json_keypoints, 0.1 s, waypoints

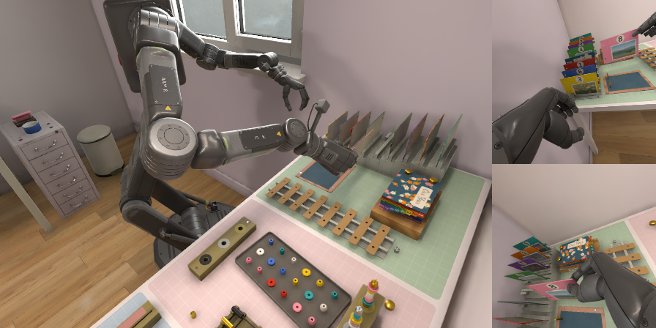R 460 -457 165, 77 46 -45, 36 -89 -29, 0, tips 15 41 124, 17 52 126, 6 45 63, -10 43 56, -22 42 51. L 490 -41 116, -6 -37 -93, -80 58 -18, 31, tips 15 -24 124, 21 -70 125, 4 -69 125, -12 -70 122, -28 -72 109. Base. Camera 1 -998 644, 21 77 -60, 95 -31 -7
{"right": {"points": [367.5, -511.9, 218.5, 456.1, -448.2, 167.6, 463.2, -465.9, 161.8], "thumb": [15.0, 40.7, 124.3], "index": [17.0, 52.3, 125.7], "middle": [6.2, 44.7, 62.8], "ring": [-10.0, 42.7, 56.0], "little": [-21.8, 41.8, 50.8]}, "left": {"points": [498.1, 3.8, 226.9, 470.1, -26.1, 111.2, 510.7, -55.5, 120.2], "thumb": [15.2, -23.7, 123.9], "index": [20.9, -69.9, 125.4], "middle": [4.2, -69.5, 125.1], "ring": [-12.5, -70.3, 121.6], "little": [-27.6, -72.4, 109.0]}, "base": [0.0, 0.0, 0.000]}

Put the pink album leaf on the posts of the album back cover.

{"right": {"points": [365.0, -511.1, 208.7, 445.1, -435.3, 160.3, 449.6, -450.7, 147.9], "thumb": [16.1, 51.7, 120.6], "index": [18.8, 40.2, 121.1], "middle": [6.2, 44.8, 63.4], "ring": [-10.1, 43.0, 55.8], "little": [-21.4, 41.5, 51.4]}, "left": {"points": [498.3, 4.1, 227.1, 470.2, -26.3, 111.7, 510.9, -55.0, 120.4], "index": [20.9, -70.3, 125.1], "middle": [4.2, -69.9, 125.4], "little": [-27.5, -72.3, 109.0]}, "base": [0.6, -0.3, 0.000]}
